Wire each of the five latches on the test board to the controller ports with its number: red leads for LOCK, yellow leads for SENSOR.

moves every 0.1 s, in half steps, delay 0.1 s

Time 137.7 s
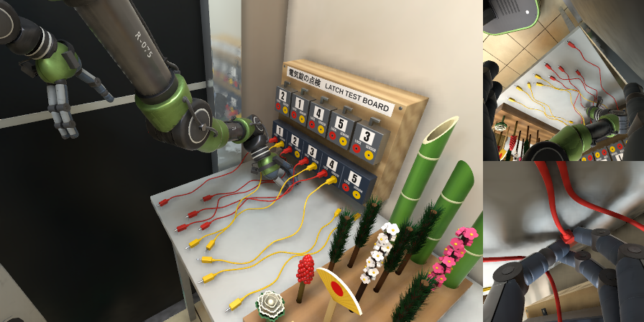C535 R544645427573568508520468593000t500497643i512518646m488500645e470562372 L415566391521597509521486597126t500575645i512426647m488426647e345571333

R497496497
R491486495500496500500
R481476493500486500500
R463464492500466500500
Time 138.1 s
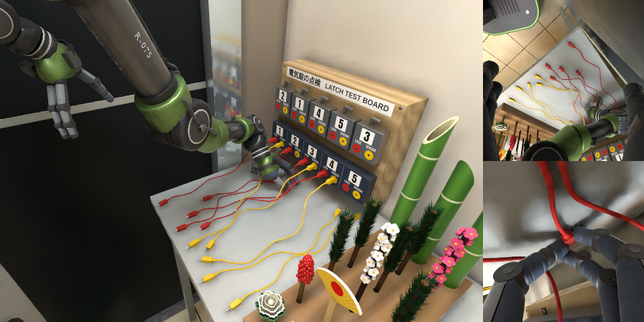C535 R543644427573568509518468593000t500497644i512518646m488501645e468563369 L415566391521597509521487597126t500575645i512426647m488426647e345571333

R446456492501446498500t500516491i500484494m500489494
R433446488501438498500t500519488i500481492m500486492
R426438484501442498500t500523485i500478491m500483490
R423430479501460498500t500525483i500476490m500481489
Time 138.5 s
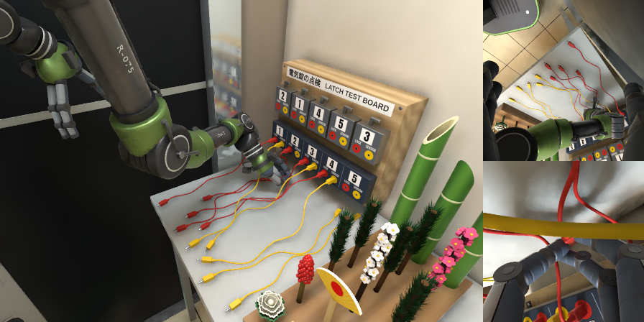C535 R536638426568568527494468595000t500497644i512518646m488501645e459569354 L415566391521597509521487597126t500575645i512426647m488426647e345571333

R427426472501478498500t500527481i500473488m500479487
R452424456t500530478i500470486m500477485
R483424439
R519430422502498501500i500470485m500479486
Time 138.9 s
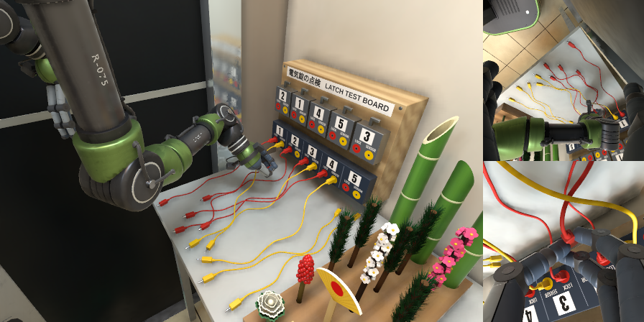C535 R523625422563568539477468592000t500499643i512518647m488498644e451571337 L415566391521597509521487597126t500575645i512426647m488426647e345571334

R544440408504500501500t500527479i500468484
R561458397509500505500
R572476389511500505500
R575488384513500506500t500525482i500470486m500483489
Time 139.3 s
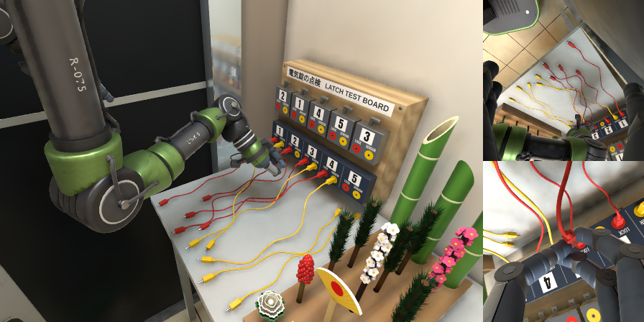C535 R529615407561568541477466591000t500500642i512519647m488496643e445571327 L415566391521597509521486597126t500575645i512426647m488426647e345571334

R576492382513502506500t500526481i500470485
R576494388514502508500t500527479i500468484m500482487
R576498398512502508500
R568510432509502505500t500527480
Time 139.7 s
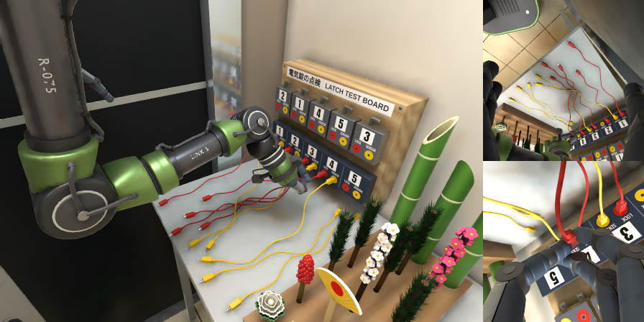C535 R545613385557567548479456587000t500500642i512519647m488496642e437570328 L415566391521597509521486597126t500575645i512426647m488426647e345571334

R563522467506502502500
R556534501
R551538518t500523484i500472487m500486491
R533528517500500500500t500518489i500476490m500490494
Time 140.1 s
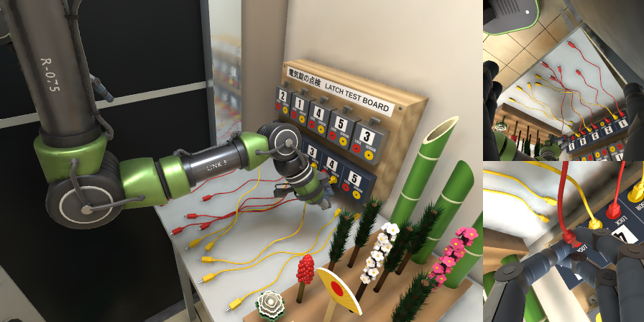C535 R555616379556566550480452586000t500500642i512519647m488495642e441571332 L415566391521597509521486597126t500575645i512426647m488426647e345571334

Rt500513493i500481492m500494497
Rt500510495i500483494m500496498
hold
Rt500511494
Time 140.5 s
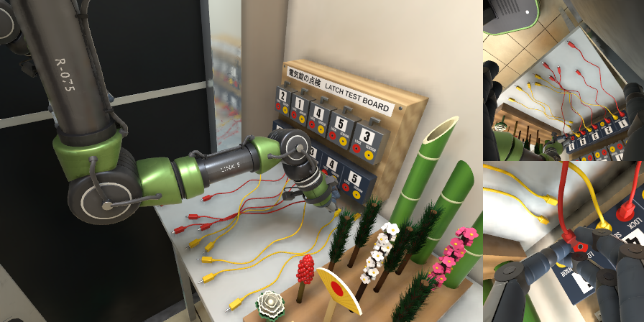C535 R559620382556566550480452586000t500499643i512519647m488497643e446571334 L415566391521597509521486597126t500575645i512426647m488426647e345571334

hold
hold
R514498504499490502500
R526496509497480503500
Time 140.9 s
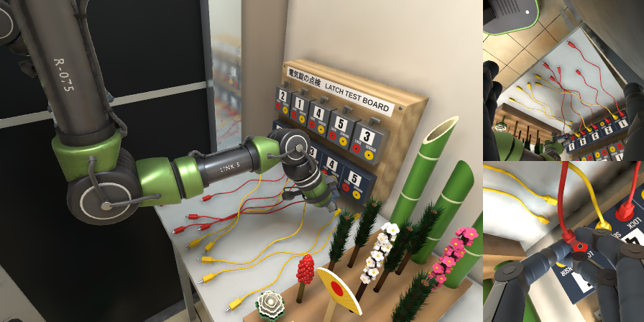C535 R559620382556566550480452586000t500499643i512519647m488497644e446571334 L415566391521597509521486597126t500575645i512426647m488426647e345571334

R536494512497478503500
R532496513497484503500
R524496511499492502500
R516498509
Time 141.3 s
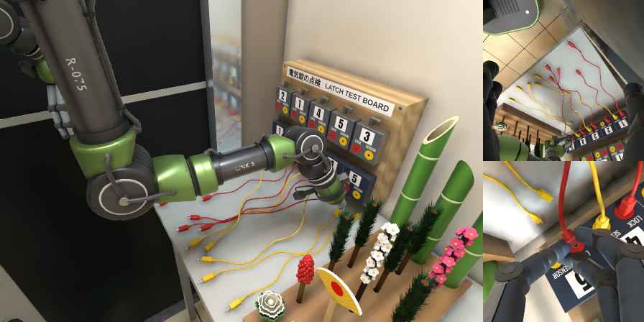C535 R565620384549568555471453584000t500499643i512519647m488497644e452571336 L415566391521597509521486597126t500575645i512426647m488426647e345571334

R511498507
R507498504
R505498504
R507496504
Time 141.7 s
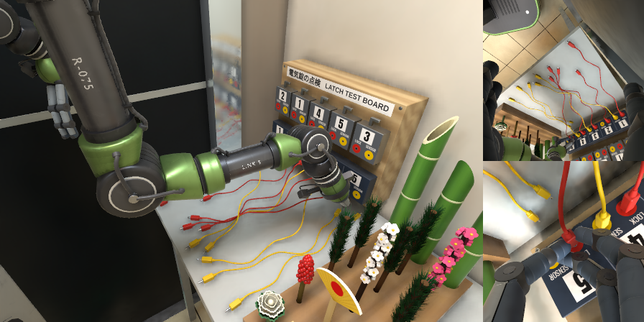C535 R567620386548568555471453583000t500499643i512519647m488497644e455571338 L415566391521597509521486597126t500575645i512426647m488426647e345571333

R512498508t500512494
R518500509t500514492i500482493m500493496
R523500513t500517489i500479491m500490494
R525502515t500520487i500476489m500487492
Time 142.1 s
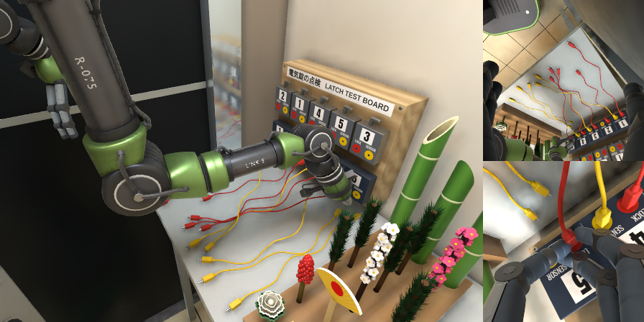C535 R569620387548568555471453583000t500499643i512519647m488497643e457571338 L415566391521597509521486597126t500575645i512426647m488426647e345571334

R523500515t500522485i500473488m500485491
Rt500525482i500471487m500483489
Rt500527480i500469486m500481488
hold
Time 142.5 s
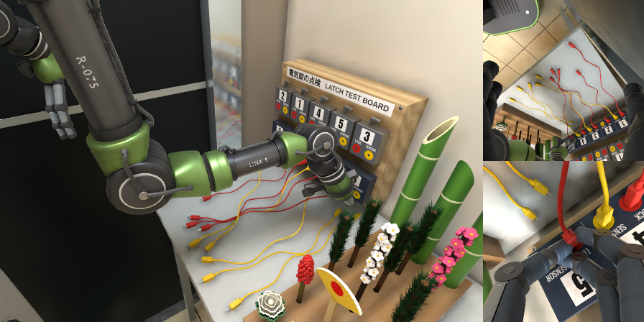C535 R570620387548569555471453584000t500500642i512519646m488496642e459571339 L414566391521597509521486597126t500575645i512426647m488426647e345571333

Rt500527480m500482488
R514498508
R505496504
R494494498
R495494496
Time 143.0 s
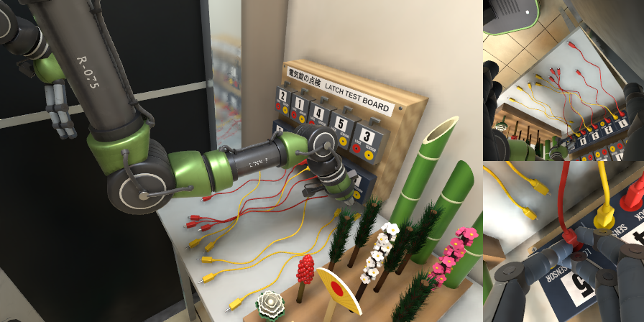C535 R570620387548569555471453583000t500501641i512519647m488495642e459571339 L414566391521597509521486597126t500575645i512426647m488426647e345571333

R494494498t500521486i500475490m500487492
R495494503t500507496i500491497m500495497
R496494507t500499500i500501500m500501500
Rt500498500i500502500m500502500
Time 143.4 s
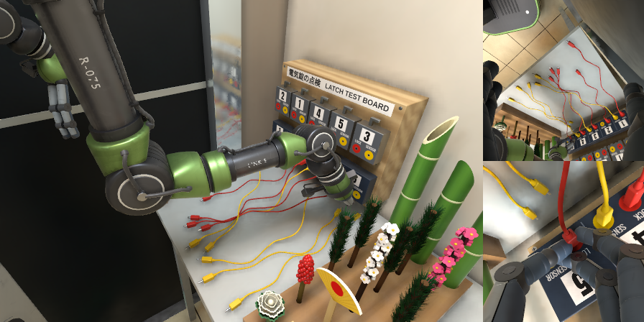C535 R570620387548568555471453583000t500500642i512520647m488496642e457571339 L415566391521597509521487597126t500575645i512426647m488426647e345571334

R498496506t500498500i500504500m500503500
Rt500497500i500504500m500504500
Rt500489502i500505500m500516503
Rt500486503i500502500m500519504
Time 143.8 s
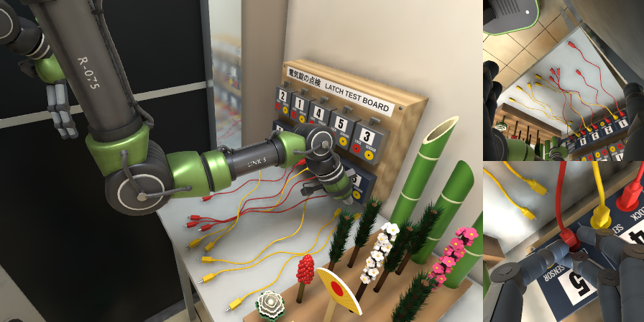C535 R569620388548568555471453584000t500497642i512523647m488497642e458571339 L415566391521597509521486597126t500575645i512426647m488426647e345571333

Rt500485504i500498500m500520505
R498496499i500495499m500517505
R495494496i500493500m500516505
R487488494t500497500i500496500m500518505
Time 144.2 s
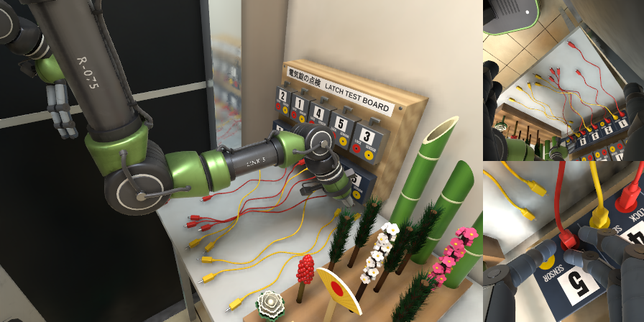C535 R569620388548568555471453584016t500483645i512523647m488507643e457571339 L415566391521597509521486597126t500575645i512426647m488426647e345571333

R477476487i500498500m500518505
R465464478t500499500m500514503
R450456463497498497500m500503501
R440456448494496492500m500495499
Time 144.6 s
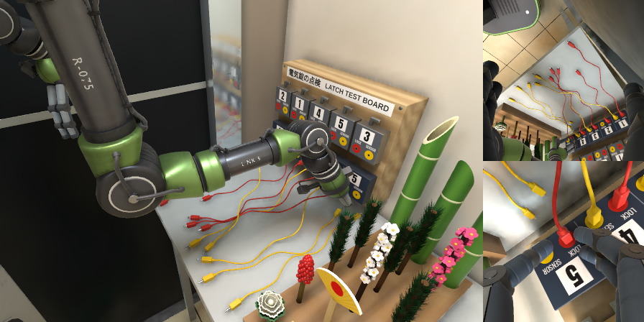C535 R566616386548568555471453583026t500480645i512519647m488526648e454571337 L415566391521597509521487597126t500575645i512426647m488426647e345571334

R427470424486492484500m500493499
R422488406478490475500m500494499
R430510406474488472500
R448528424476490473500m500498499
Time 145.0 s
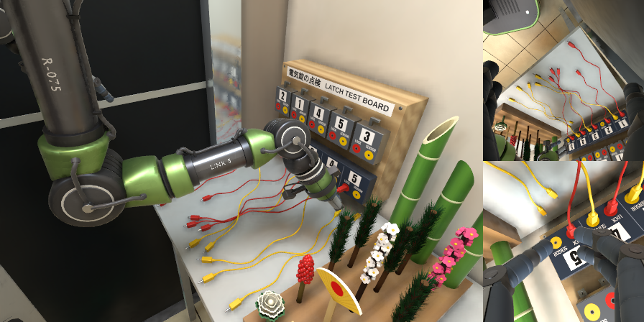C535 R554611374552568552464462585023t500480645i512519647m488521647e438570332 L415566391521597509521486597126t500575645i512426647m488426647e345571334

R483552462482492481500
R515572498491496489500
R542584528495498495500
R551586541
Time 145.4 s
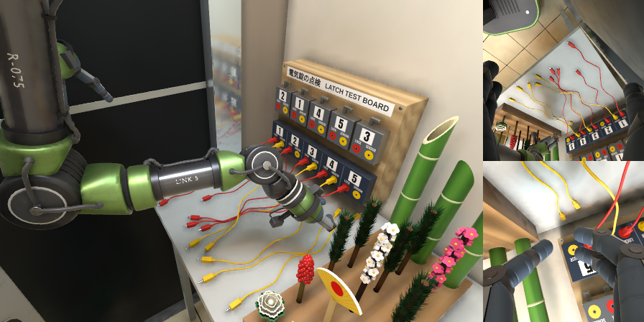C535 R550619365558567547456477587022t500480645i512519647m488519646e428568329 L414566391521597509521486597126t500575645i512426647m488426647e345571334

R546578552
R534564559
R522548564
R516536564
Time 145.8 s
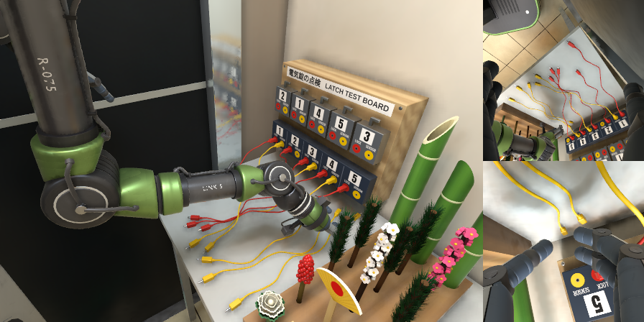C535 R558633374558566547455479587022t500480645i512519647m488519646e440570332 L415566391521597509521486597126t500575645i512426647m488426647e345571334

R517526561
R517520552
R514512533
hold
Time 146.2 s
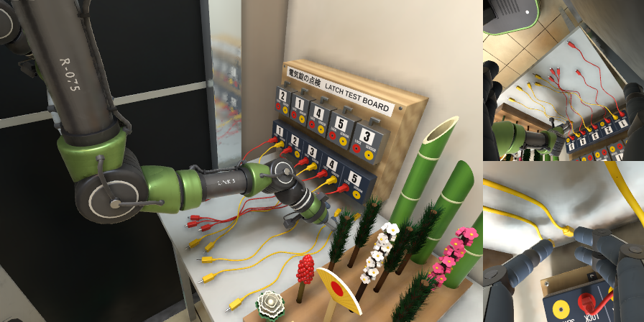C535 R561639385559566547455479587022t500480645i512519647m488519646e449571335 L415566391521597509521486597126t500575645i512426647m488426647e345571334

hold
hold
hold
hold
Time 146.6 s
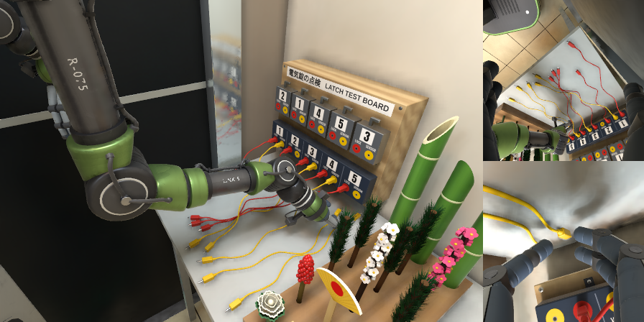C535 R562640387558566547455478587022t500480645i512519647m488519646e450571336 L415566391521597509521486597126t500575645i512426647m488426647e345571334

R515500483495490495500
R529504469491480489500
R535510464489478487500
R527516470491482489500m500500501
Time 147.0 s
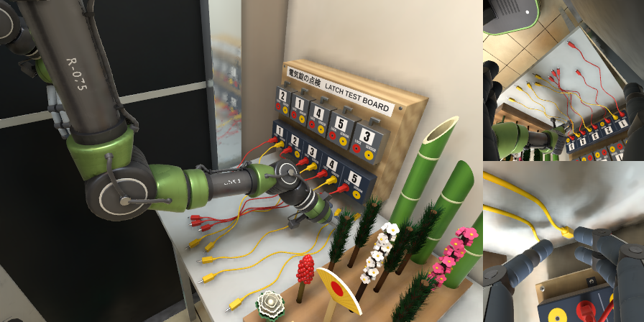C535 R564640385558566548450482585022t500480645i512519647m488519646e451571336 L415566391521597509521486597126t500575645i512426647m488426647e345571334

R515520481
R505520489497494497500m500500501
R490514491m500500499
R477506487m500500499
